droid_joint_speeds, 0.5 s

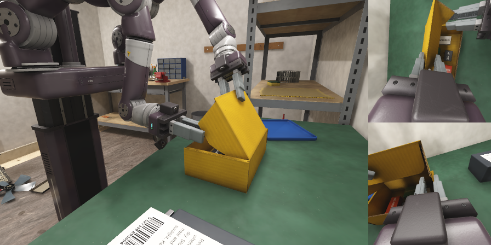R joints -23 50 45 96 30 -92 8, 516 -117 972, 98 -12 -15, -13 -99 -3, 22. L joints -7 42 11 95 -98 -32 11, 557 9 1033, 32 -57 -76, -89 9 -45, 28. Torso joints 803. Base. Camera 664 -504 1126, -43 86 -29, 90 44 -2

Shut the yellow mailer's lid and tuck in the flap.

[0.36, -0.27, 0.25, 0.40, -0.33, -0.39, 0.03, 0.77, -0.01, 0.02, 0.12, 0.10, 0.11, 0.01, -0.14, 0.71, 0.000, 0.000, 0.000, 0.000]
